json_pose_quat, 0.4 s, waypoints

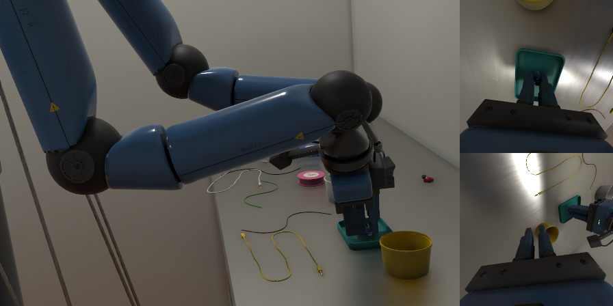R 491 -132 119, 13 45 -88, 7 88 46, 14. L 553 76 23, 0 -2 -100, -100 -1 0, 14. Base. Camera 320 -1001 473, 0 97 -26, 99 -3 -10
{"right": {"position": [0.491, -0.132, 0.119], "rotation": [0.056, 0.052, 0.969, 0.235], "gripper": 0.014}, "left": {"position": [0.553, 0.076, 0.023], "rotation": [0.006, 0.711, -0.703, 0.008], "gripper": 0.014}, "base": [0.000, 0.000, 0.000]}

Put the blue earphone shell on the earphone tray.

{"left": {"position": [0.552, 0.077, 0.020], "rotation": [0.008, 0.708, -0.706, 0.008], "gripper": 0.000}}
